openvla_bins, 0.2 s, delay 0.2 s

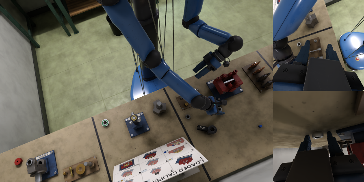R 487 103 1052, 78 23 59, -4 -91 41, 45. L 329 -98 984, -63 58 52, 2 -66 75, 46. Base. Camera 1071, -11 -40 -91

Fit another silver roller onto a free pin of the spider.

128 128 128 128 128 128 14 128 128 128 128 128 128 124 128 128 128
